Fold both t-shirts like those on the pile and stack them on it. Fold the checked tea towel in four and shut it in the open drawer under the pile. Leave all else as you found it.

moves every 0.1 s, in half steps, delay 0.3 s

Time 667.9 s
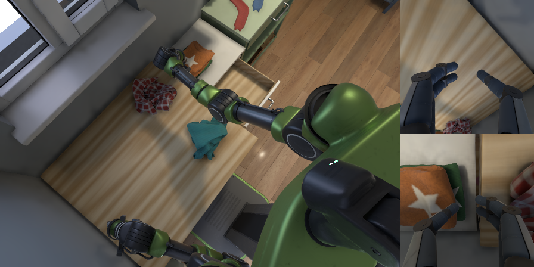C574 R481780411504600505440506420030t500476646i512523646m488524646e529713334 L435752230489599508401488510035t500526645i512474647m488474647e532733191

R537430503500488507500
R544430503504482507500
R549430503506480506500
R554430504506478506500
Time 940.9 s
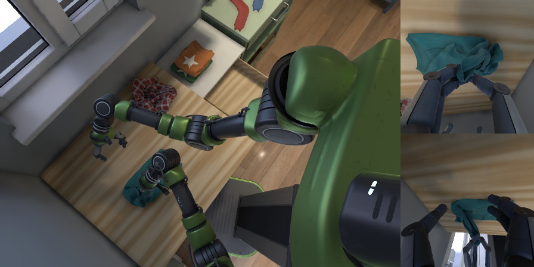C574 R415752299508595470568517572075t500453646i512545646m488545647e507701305 L455758269482598499434488426000t500503641i512492645m488498643e515708205

hold
hold
hold
hold
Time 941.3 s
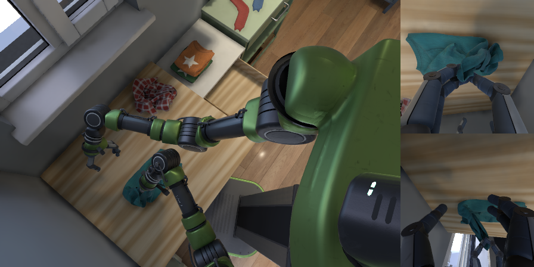C574 R410754291509595471564517575075t500453646i512545646m488545647e501698302 L455758269482598499434488426000t500503641i512492645m488498643e515708205

hold
R501498497
hold
hold
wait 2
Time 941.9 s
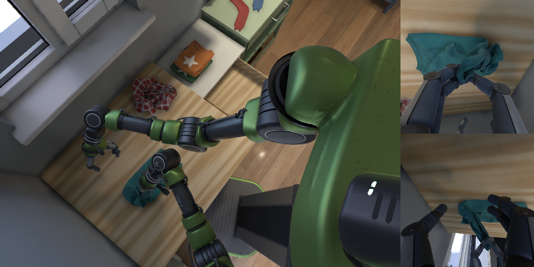C574 R410754291508595471564517575075t500453646i512545646m488545647e501698302 L455758269482598499434488426000t500503641i512492645m488498643e515708205

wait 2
L496492490502500499500
L490484480503500498500
L486480471505502497500
L484478467506502499500
L484480463505502497500
L481482462505502497500
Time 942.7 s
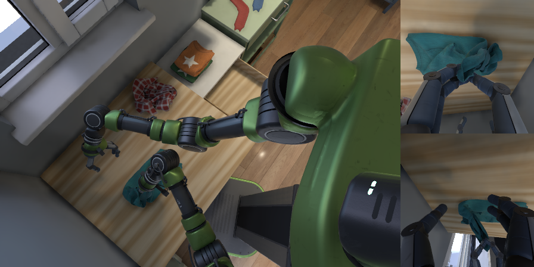C574 R410754291508595471564517575075t500453646i512545646m488545647e501698302 L454757268483599500433489426000t500503641i512492645m488498643e515709204

L479486459507504496500
L478490457507504496500
L477494456505504497500
L476500454502502496500
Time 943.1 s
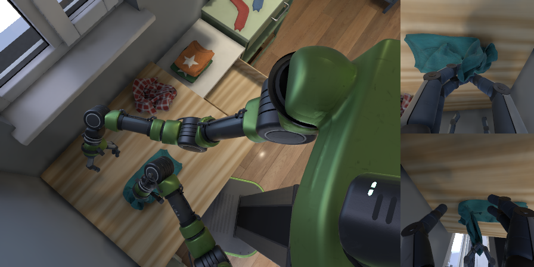C574 R410754291508595471564517575075t500453646i512545646m488545647e501698302 L451754262485599504432493427000t500503641i512492645m488498643e516709199

L474508450501502497500
L473516449499504498500
L473524449499504498500
L472528451497504499500
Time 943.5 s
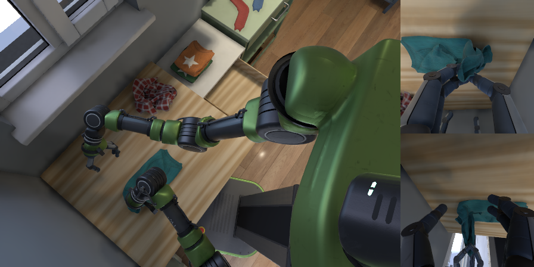C574 R410754291508595471564517575075t500453646i512545646m488545647e501698302 L446753255488599507431497428000t500503641i512492645m488498643e517710195

L473530453497504499500
L475532457497504499500
L477534460
L479536463500504500500
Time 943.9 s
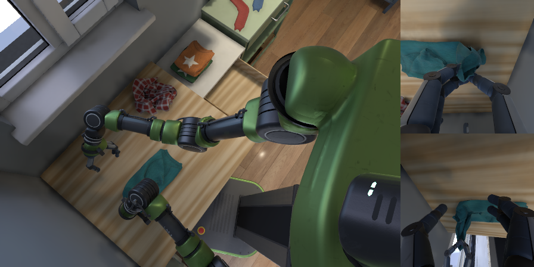C574 R410754291508595471564517575075t500453646i512545646m488545647e501698302 L441757246490599507429498430000t500503641i512492645m488498643e518711191

L482536467500504500500
L482536471500504500500
L484538475498504501500
L486538478
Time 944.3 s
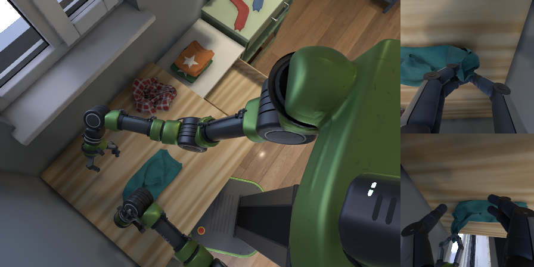C574 R410754291508595471564517575075t500453646i512545646m488545647e501698302 L436763239491599506427497431000t500503641i512492645m488498643e519711190

L489536479500504500500
L491530482
L495520489
hold
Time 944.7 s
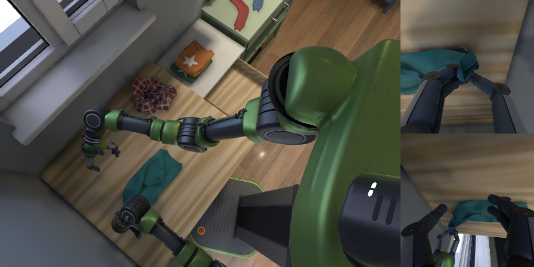C574 R410754291508595471564517575075t500453646i512545646m488545647e501698302 L433770234491599506426497433000t500503641i512492645m488498643e519711189

hold
L502498499
hold
L503500498
